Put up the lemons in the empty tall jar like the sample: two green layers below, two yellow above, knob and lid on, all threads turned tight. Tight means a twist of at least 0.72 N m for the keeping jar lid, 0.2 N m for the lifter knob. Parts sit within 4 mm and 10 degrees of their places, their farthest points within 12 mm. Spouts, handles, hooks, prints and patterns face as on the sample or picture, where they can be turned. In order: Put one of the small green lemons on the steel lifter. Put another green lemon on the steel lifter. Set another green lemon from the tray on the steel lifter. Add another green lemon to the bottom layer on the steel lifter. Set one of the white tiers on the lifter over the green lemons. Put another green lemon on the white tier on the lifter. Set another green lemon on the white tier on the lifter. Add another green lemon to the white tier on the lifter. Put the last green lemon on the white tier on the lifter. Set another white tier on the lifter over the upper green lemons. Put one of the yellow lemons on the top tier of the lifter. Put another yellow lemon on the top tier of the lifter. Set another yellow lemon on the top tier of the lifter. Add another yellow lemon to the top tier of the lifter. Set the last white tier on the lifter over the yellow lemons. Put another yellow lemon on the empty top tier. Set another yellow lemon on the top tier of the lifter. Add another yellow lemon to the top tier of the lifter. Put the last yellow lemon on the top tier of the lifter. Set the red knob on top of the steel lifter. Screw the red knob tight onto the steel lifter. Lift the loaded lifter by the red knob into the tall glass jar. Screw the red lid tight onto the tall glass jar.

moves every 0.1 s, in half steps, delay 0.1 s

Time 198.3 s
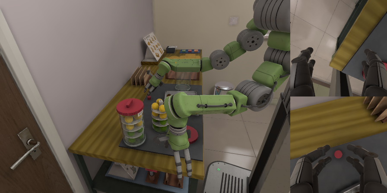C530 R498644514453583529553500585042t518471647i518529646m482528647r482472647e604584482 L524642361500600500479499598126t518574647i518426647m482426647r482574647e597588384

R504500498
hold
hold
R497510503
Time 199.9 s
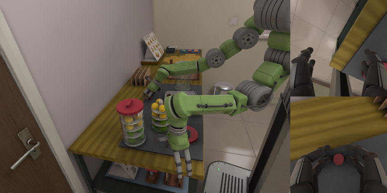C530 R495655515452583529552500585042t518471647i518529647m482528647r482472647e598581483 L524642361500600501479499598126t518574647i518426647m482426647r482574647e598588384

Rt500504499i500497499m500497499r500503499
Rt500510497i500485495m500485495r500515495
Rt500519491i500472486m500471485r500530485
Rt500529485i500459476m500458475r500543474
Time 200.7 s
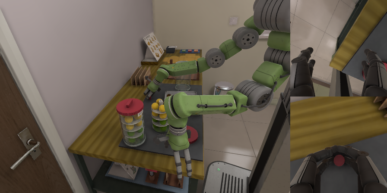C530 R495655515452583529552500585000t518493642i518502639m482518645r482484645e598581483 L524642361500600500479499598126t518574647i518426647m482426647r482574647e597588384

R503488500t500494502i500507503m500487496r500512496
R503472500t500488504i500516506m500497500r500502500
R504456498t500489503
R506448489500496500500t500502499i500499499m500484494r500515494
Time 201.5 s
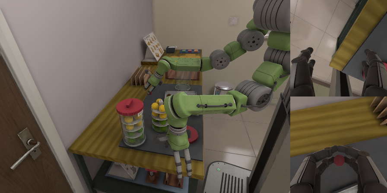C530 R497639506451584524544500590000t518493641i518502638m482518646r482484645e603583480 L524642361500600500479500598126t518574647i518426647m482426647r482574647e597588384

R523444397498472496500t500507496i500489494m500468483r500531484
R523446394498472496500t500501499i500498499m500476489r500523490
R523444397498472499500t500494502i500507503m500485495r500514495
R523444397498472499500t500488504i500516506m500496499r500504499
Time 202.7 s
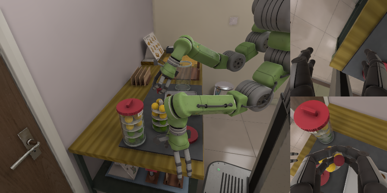C530 R510603438446583491484500599000t518492640i518502638m482518645r482484645e613581463 L524642361500600500479499598126t518574647i518426647m482426647r482574647e597588384

R508496468499488502500t500492503i500510505m500488496r500511496
R504504485t500487505i500518507m500497500r500502500
Rt500489504i500515506
Rt500506498i500493497m500479492r500520492
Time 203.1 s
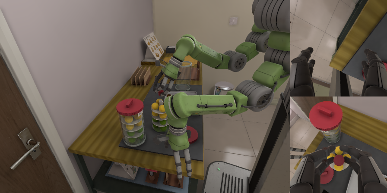C530 R511602432446583487477500597016t518482644i518514644m482519646r482482646e613580461 L524642361500600500479499598126t518574647i518426647m482426647r482574647e597588384

Rt500524489i500469482m500462479r500537479
R504498501t500530483i500460473m500455469r500545469
Rt500520489i500473482m500456470r500543471
Rt500513493i500483490m500461476r500538477
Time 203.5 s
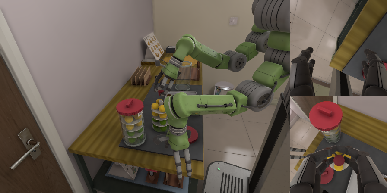C530 R512602432446583487477500597000t518493640i518502638m482517646r482484645e613581461 L524642361500600501479499598126t518574647i518426647m482426647r482574647e597588384

Rt500506497i500491496m500469484r500530484
Rt500500499i500499500m500478490r500522491
Rt500493502i500508503m500487495r500513495
Rt500487505i500517507m500497499r500502500
Rt500491504i500513505m500493498r500506498
Rt500508497i500491495m500475489r500524489
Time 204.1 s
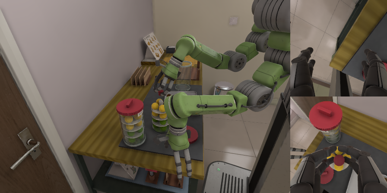C530 R511602432446583487477500597007t518486643i518509641m482519646r482483646e613581461 L524642361500600500479499598126t518574647i518426647m482426647r482574647e597588384

Rt500525487i500468480m500460476r500540476
Rt500528484i500464475m500455470r500544470
R502502501t500517489i500477484m500457471r500543471
R502510501493500499500t500511494i500485492m500462478r500537478
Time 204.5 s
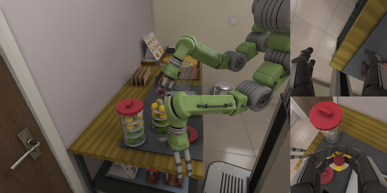C530 R512602432446583487477500597000t518493640i518502637m482518646r482484645e613581461 L524642361500600501479499598126t518574647i518426647m482426647r482574647e597588384

R502516501488500498500t500505497i500493497m500470485r500529485
R500520503488500495500t500498501i500502502m500479491r500520492
R500520503490500497500t500492503i500510505m500488496r500511496
R502516501t500486505i500519508m500497500r500502500
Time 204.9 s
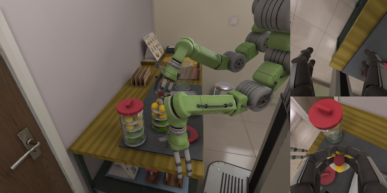C530 R511606432448583482477507597000t518491641i518503638m482518646r482484645e613582463 L524642361500600501479499598126t518574647i518426647m482426647r482574647e597588384

R503514500t500493502i500510504m500491497r500508497
R503512500t500511495i500486492m500473487r500526487
R503508500t500527486i500464477m500458474r500541474
R504504501498500499500t500527485i500465476m500455470r500544470
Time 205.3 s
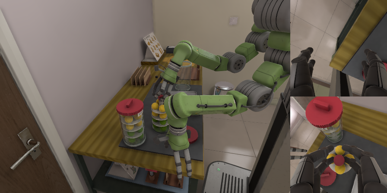C530 R511609432448583480477509597013t518484643i518513643m482518646r482483645e614583463 L524642361500600500479499598126t518574647i518426647m482426647r482574647e597588384

Rt500515491i500479486m500458473r500541474
Rt500509496i500488494m500465481r500533482
Rt500502499i500496499m500473488r500525489
R503498500t500496502i500505503m500482493r500516494
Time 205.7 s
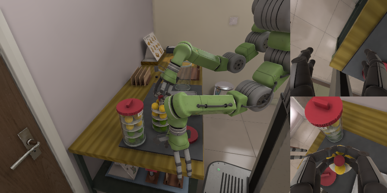C530 R511610432448583479478510597000t518492640i518502638m482518645r482484645e614583463 L524642361500600500479499598126t518574647i518426647m482426647r482574647e597588384

Rt500489504i500514506m500492498r500507498
Rt500487505i500518507m500497500r500502500
Rt500498500i500503501m500485494r500513495
Rt500517492i500478488m500467483r500531484
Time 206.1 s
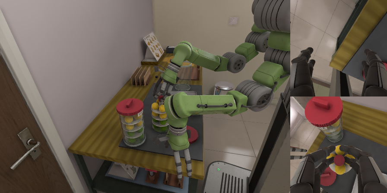C530 R511610432448583479478510597015t518483644i518513643m482519646r482483646e614583463 L524642361500600500479499598126t518574647i518426647m482426647r482574647e597588384

Rt500530483i500461473m500454469r500544470
Rt500524486i500468478m500455470
Rt500513493i500482489m500460476r500539476
Rt500507497i500490496m500467483r500531484
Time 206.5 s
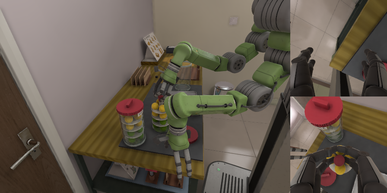C530 R511610432448583479478510597000t518493640i518502637m482518646r482484645e614583463 L524642361500600500479499598126t518574647i518426647m482426647r482574647e597588384

Rt500501500i500499500m500476489r500523490
R504498501500508500500t500494503i500507504m500485495r500514495
R503498503500526500500t500488504i500516506m500495498r500504499
R505498504500548500500t500487504i500517506m500497499r500502499
R503498505500570500500t500502499i500498499m500482493r500516493
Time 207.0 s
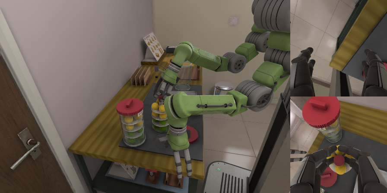C530 R511610432447583484486510599006t518487643i518508641m482519646r482483646e614583462 L524642361500600500479500598126t518574647i518426647m482426647r482574647e597588384

R506498505502584501500t500520491i500474486m500465482r500533482
R506500505502592501500t500530483i500461474m500455470r500544470
R506500505500596500500t500522487i500470479
R507498504500598500500t500512493i500483490m500462477r500538477
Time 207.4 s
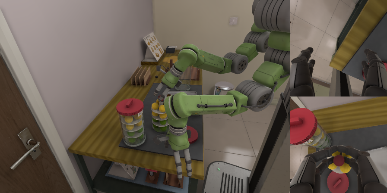C530 R511610434447583517544510589000t518492640i518502638m482517646r482484645e612581455 L524642361500600500479500598126t518574647i518426647m482426647r482574647e597588384

R509496502500598500500t500506497i500492496m500470484r500530484
R509498502500594500500t500499501i500500501m500478491r500521491
R509496502501582498500t500493503i500509505m500487496r500512496
R507496501501562498500t500486505i500518508m500497500r500502500
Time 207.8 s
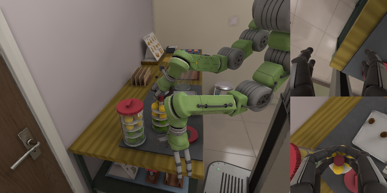C530 R513610436471583548592511537000t518491640i518503639m482518646r482484645e598569443 L524642361500600500479500598126t518574647i518426647m482426647r482574647e597588384

R507496501500540500500t500492503i500511505m500492498r500507498
Rt500509496i500488493m500474487r500525488
Rt500526486i500466477m500458474r500540474
Rt500527484i500464475m500455469r500544470
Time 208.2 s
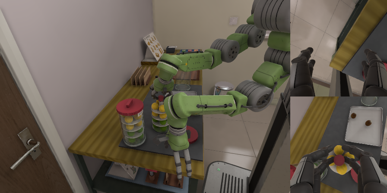C530 R514610436488583555599510506014t518484644i518513644m482518646r482483646e590559439 L524642361500600500479499598126t518574647i518426647m482426647r482574647e598588384

Rt500516491i500479486m500458473r500541473
Rt500509495i500488494m500465480r500534481
Rt500506497i500492496m500469484r500530484
Rt500494502i500507503m500484493r500515494
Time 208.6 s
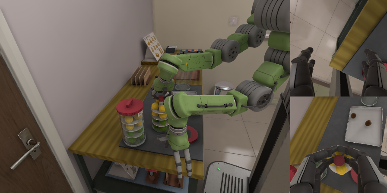C530 R515610436488583555599510506000t518492640i518502638m482517645r482484645e590559439 L524642361500600500479499598126t518574647i518426647m482426647r482574647e598588384

Rt500482505i500523508m500502500r500497500
Rt500479506i500527509m500508501r500491502
Rt500485504i500521506m500509501r500490501
Ri500509502r500491501
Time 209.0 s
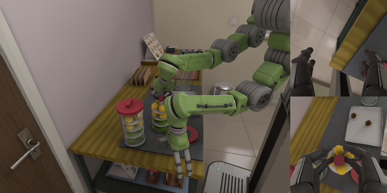C530 R514610436488583555599510506033t518474645i518523646m482522646r482479646e590559439 L524642361500600501479499598126t518574647i518426647m482426647r482574647e598588384

Rt500500501m500503500r500497500
hold
Rt500502500i500499500m500499500
Rr500501500
Rt500499500i500501500m500501500r500499500
R504486498t500499500i500501500
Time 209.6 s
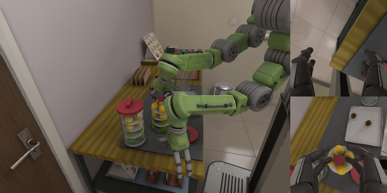C530 R514610436488583555599510506039t518473646i518527647m482526646r482474646e590559439 L524642361500600501479499598126t518574647i518426647m482426647r482574647e598588384

R506468492
R506464489498496496500
R504472493496490492500t500501500i500499500
R501482498496476483500
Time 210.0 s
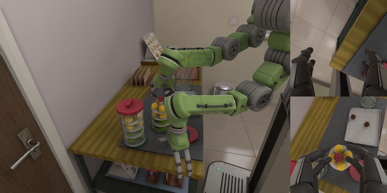C530 R515604434489584554599508508041t518472646i518528647m482527646r482473647e590557438 L524642361500600501479499598126t518574647i518426647m482426647r482574647e598588384

R500492500492458472500
R498496499488444467500
R498496499488438464500
R498496499487436466500
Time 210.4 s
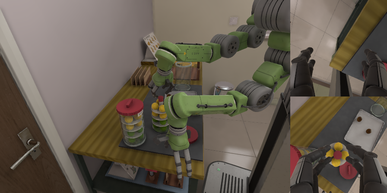C530 R514603433490589544590489542039t518473646i518527647m482527646r482473647e589554440 L524642361500600501479499598126t518574647i518426647m482426647r482574647e598588384

R498496499486434467500
R497498500485432472500
R497498497485432474500
R498498499484430476500
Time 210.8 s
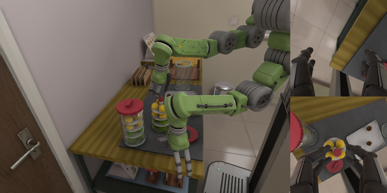C530 R513603432493595530554478581039t518473646i518527647m482527646r482473647e588551444 L524642361500600501479499598126t518574647i518426647m482426647r482574647e598588384

R497494497482430477500
R497496500484428482500
R497496500482428485500
R498498499482430487500
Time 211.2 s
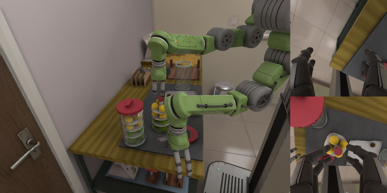C530 R512603431497599516501484599039t518473646i518527647m482527646r482473647e586548448 L524642361500600501479499598126t518574647i518426647m482426647r482574647e598588384

R497496497482430490500
R498498499484442494500
R500502500487456497500
R502502501491474498500
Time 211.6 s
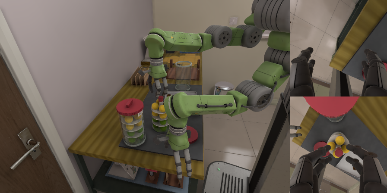C530 R511603430499600502455498589039t518473646i518527647m482527646r482473647e585546452 L524642361500600501479499598126t518574647i518426647m482426647r482574647e598588384

hold
hold
R504502501
R504514501
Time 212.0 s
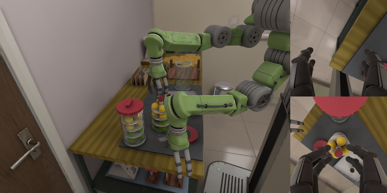C530 R510603430500600499448501585039t518473646i518527647m482527646r482473647e585545453 L524642361500600501479499598126t518574647i518426647m482426647r482574647e598588384

R504528501503500500500
R504534501
R504530498
R504518501
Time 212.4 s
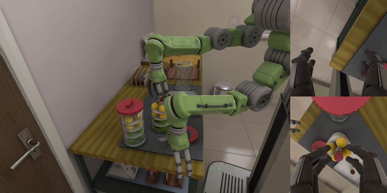C530 R511609430500600501448500585039t518473646i518527647m482527646r482473647e585548453 L524642361500600500479499598126t518574647i518426647m482426647r482574647e598588384

hold
hold
R504498501
hold
Re498496499 Le496510499
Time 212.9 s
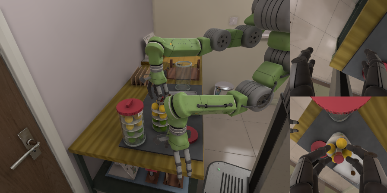C530 R511611430500600501448500585039t518473646i518527647m482527646r482473647e585549453 L524642361500600500479499598126t518574647i518426647m482426647r482574647e598588384

hold
hold
L507498514486498507500t500499500i500501500m500501500r500499500
L513502529474494515500t500497501i500504502m500504502r500496502
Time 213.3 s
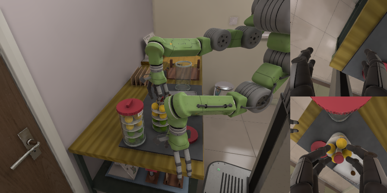C530 R511611430500600501448500585039t518473646i518527647m482527646r482473647e585549453 L524642361500600501479499598126t518574647i518426647m482426647r482574647e597589384

L519500542468492520500t500487504i500519505m500519505r500481505
L524498549462492523500t500497501i500503501m500503501r500497501
L527498551463494526500t500490503i500516504m500516504r500484504
L530496551469494528500t500505498i500493497m500493497r500507497
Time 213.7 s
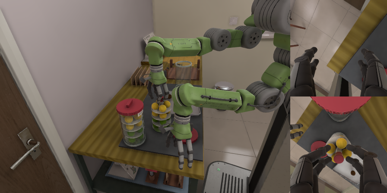C530 R511611430500600501448500585039t518473646i518527647m482527646r482473647e585549453 L527642368487596476473519594112t518566649i518437650m482437650r482563650e612591386

L501500498500500500500t500498500i500504500m500504500r500496500
L488502477t500488501i500518501m500518501r500482501
Lt500474502i500538501m500538501r500462501
Lt500477501
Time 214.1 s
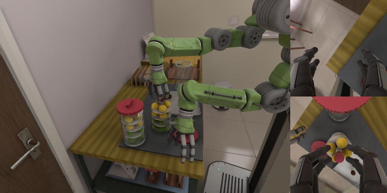C530 R511611430500600501448500585039t518473646i518527647m482527646r482473647e585549452 L528642371482593469471525592106t518563649i518441650m482441650r482559650e616592385

hold
Lt500524496i500468496m500468496r500532496
Lt500509497i500482496m500482496r500518496
Lt500507496i500480495m500480495r500520495
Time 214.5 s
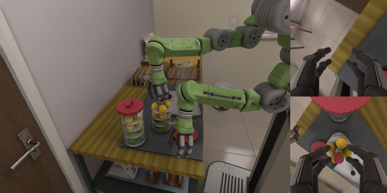C530 R511611430500600500448500585039t518473646i518527647m482527646r482473647e585549453 L528642371482594469471525592062t518546650i518468651m482468651r482533651e616592385

Lt500501498i500490497m500490497r500510497
Lt500510499i500485499m500485499r500515499
Lt500514500i500482500m500482500r500518500
Lt500512499i500486499m500486499r500514499
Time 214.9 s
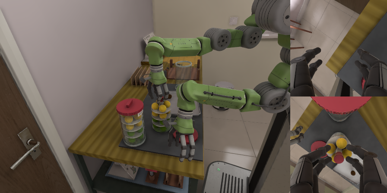C530 R511611430500600501448500585039t518473646i518527647m482527646r482473647e585549453 L528642371483594470471525592098t518558647i518443647m482443647r482557647e616592385

Lt500508499
Lt500504500
Li500499500m500499500r500501500
L507496511498498506500
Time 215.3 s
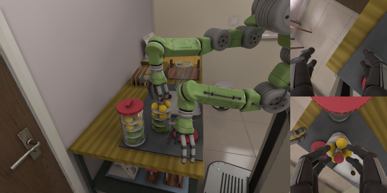C530 R511611430500600500448500585039t518473646i518527647m482527646r482473647e585549453 L528642371482594470471525592124t518570646i518430646m482430646r482570646e616592385

L511496525494496511500
L516494534491494514500
L504498501500500500500
L497502485
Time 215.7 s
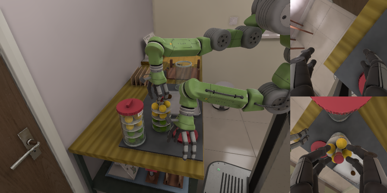C530 R511611430500600501448500585039t518473646i518527647m482527646r482473647e585549453 L530641375477591465466526590125t518571647i518429647m482429647r482571647e620591383

hold
hold
hold
L504498501499500502500
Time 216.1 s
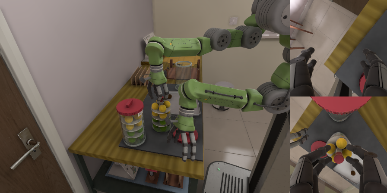C530 R511611430500600500448500585039t518473646i518527647m482527646r482473647e585549453 L529642373480592467469526591125t518571647i518429647m482429647r482571647e618592384

L502498504493498505500
L498498506485494508500
L494498511476492514500
L493498515469490518500
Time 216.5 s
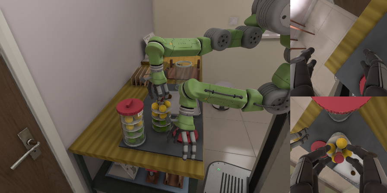C530 R511611430500600501448500585039t518473646i518527647m482527646r482473647e585549453 L528642374477590462466530589125t518571647i518429647m482429647r482571647e618592383

L492498516466490522500
L493498518465492523500
L496496520465492523500
L501498521467494524500
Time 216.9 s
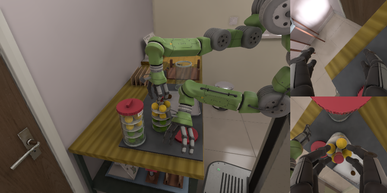C530 R511611430500600501448500585039t518473646i518527647m482527646r482473647e585549453 L526641376468573439454544577125t518571647i518429647m482429647r482571647e615594381

L502496525467496527500
L507494529467498527500
L518492538469502528500
L531490544471508528500
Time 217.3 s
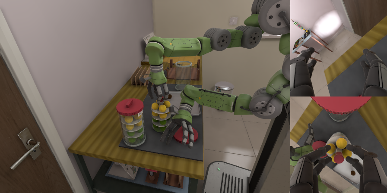C530 R511611430500600501448500585039t518473646i518527647m482527646r482473647e585549453 L526640381459548422442552563125t518571647i518429647m482429647r482571647e610596381

L544490547481514523500
L556488552490520518500
L560488553498524514500
L559488551505528512500
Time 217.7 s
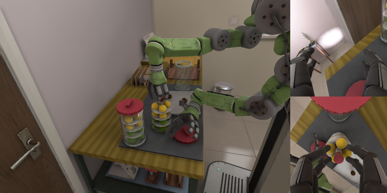C530 R511611430500600501448500585039t518473646i518527647m482527646r482473647e585549452 L534637392444527422439550561125t518571647i518429647m482429647r482571647e609596379

L549490554510528513500
L538490558511528515500
L525492557511524515500
L515492554511520515500
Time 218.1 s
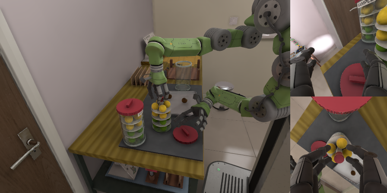C530 R511611430500600501448500585039t518473646i518527647m482527646r482473647e585549452 L544635405425524438449539576125t518571647i518429647m482429647r482571647e608595373

L506490562513518519500
L498488571515520523500
L491490573516520524500
L484492572518518523500
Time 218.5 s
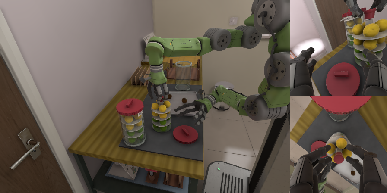C530 R511611430500600501448500585039t518473646i518527647m482527646r482473647e585549453 L545633419414517452457524587125t518571647i518429647m482429647r482571647e605596377

L474492572516516521500
L466492566515516520500
L466494550513512516500
L469498531509508510500
